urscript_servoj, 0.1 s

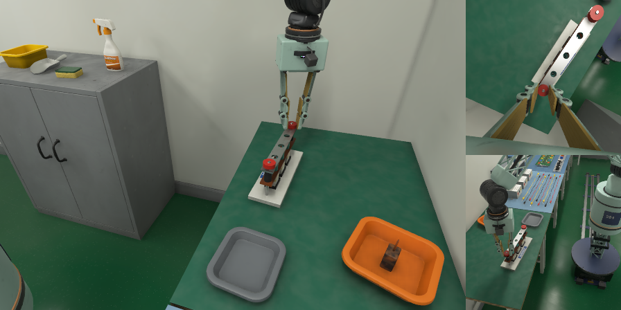R joints 42 50 84 0 46 119, 700 -598 133, 0 0 -100, -33 94 0, 28. Torso joints 148. Base. Camera -114 -667 543, 79 25 -56, 30 -95 0
servoj([0.7284, 0.8679, 1.4611, -0.0014, 0.8096, 2.0798])
rq_move(214)
set_torso([0.148])
set_base([0.000, 0.000, 0.0000])

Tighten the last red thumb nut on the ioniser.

servoj([0.7286, 0.8678, 1.4614, -0.0009, 0.8089, 2.1113])
rq_move(255)
